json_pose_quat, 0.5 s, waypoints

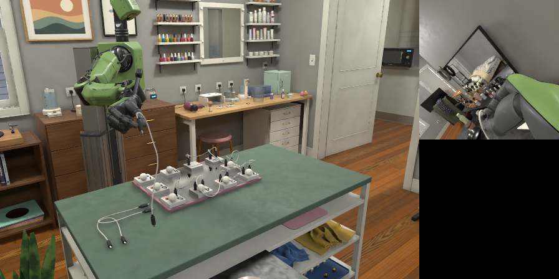R 451 -857 1214, 78 -57 -26, -60 -80 -3, 0, tips 14 36 125, 16 58 126, 7 44 65, -10 43 58. Base. Camera 769 -1617 1415, -17 94 -29, 98 17 -2
{"arm": {"position": [0.451, -0.857, 1.214], "rotation": [0.182, 0.752, -0.258, 0.579], "gripper": 0.000, "thumb": [0.014, 0.036, 0.125], "index": [0.016, 0.058, 0.126], "middle": [0.007, 0.044, 0.065], "ring": [-0.010, 0.043, 0.058]}, "base": [0.000, 0.000, 0.000]}

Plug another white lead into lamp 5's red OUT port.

{"arm": {"position": [0.435, -0.771, 1.086], "rotation": [0.186, 0.813, -0.324, 0.446], "thumb": [0.016, 0.046, 0.122], "index": [0.018, 0.048, 0.123], "middle": [0.007, 0.044, 0.066], "ring": [-0.010, 0.042, 0.059]}}
